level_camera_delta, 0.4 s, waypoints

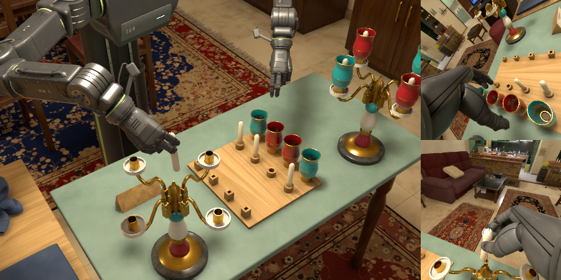R -87 658 728, 48 81 35, 58 1 -82, 9, tips 13 28 104, 20 49 106, 5 50 105, -9 36 47, -18 35 43. L 192 837 1181, 0 100 0, 9 0 100, 68, tips 13 1 105, 20 -79 106, 5 -79 105, -8 -33 56, -18 -33 50. Base. Camera 1090, 0 67 74, 100 1 0

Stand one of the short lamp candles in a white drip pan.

R413518404500505500491t501512496i499493498m500496498r500500500l501499501 L500500500500500500501t500500500i500500500m500500500r500500500l500500499 B500500500
